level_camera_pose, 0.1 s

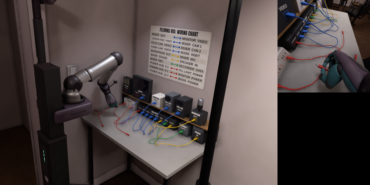R -158 783 1787, 21 89 41, 50 26 -83, 0, tips 19 35 107, 19 53 109, 7 43 63, -10 41 58, -20 38 54. Base. Camera 858, 2 34 94, 100 -5 0
R460696697521589541550526417000t500500500i500500500m500500500r500500500l500500500 B500500500

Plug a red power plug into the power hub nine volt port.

R470705713511588547563530429000t504526481i507473475r500500499l501500501
